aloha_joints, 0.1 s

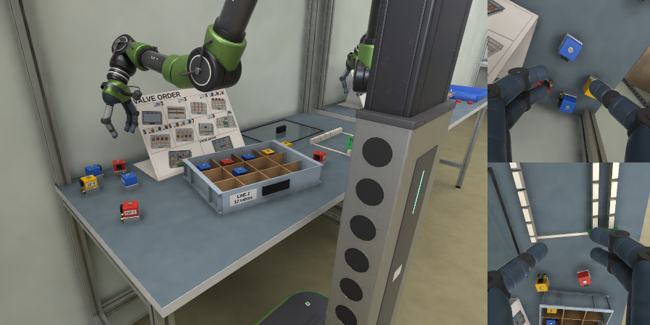R joints 65 -7 122 36 -94 124, 289 -517 244, 0 0 -100, -100 0 0, 44, tips 0 -31 146, 12 30 147, -12 30 147. L joints 8 21 78 -40 -105 -87, 570 356 199, 0 1 -100, -35 94 1, 42, tips 0 30 145, 12 -29 146, -12 -29 147. Torso joints 816. Base. Camera -367 733 512, 66 -63 -41, -69 -73 1
[0.147, 0.375, 1.361, -0.706, -1.833, -1.511, 0.34, 0.000, 0.030, 0.145, 0.012, -0.029, 0.146, -0.012, -0.029, 0.147, 1.137, -0.122, 2.130, 0.624, -1.648, 2.171, 0.35, 0.000, -0.031, 0.146, 0.012, 0.030, 0.147, -0.012, 0.030, 0.147, 0.816, 0.000, 0.000, 0.000]

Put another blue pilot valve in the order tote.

[0.148, 0.375, 1.362, -0.705, -1.833, -1.511, 0.34, 0.000, 0.030, 0.145, 0.012, -0.029, 0.146, -0.012, -0.030, 0.147, 1.137, -0.123, 2.131, 0.624, -1.648, 2.170, 0.34, 0.000, -0.030, 0.146, 0.012, 0.030, 0.147, -0.012, 0.029, 0.147, 0.816, 0.000, -0.001, 0.000]
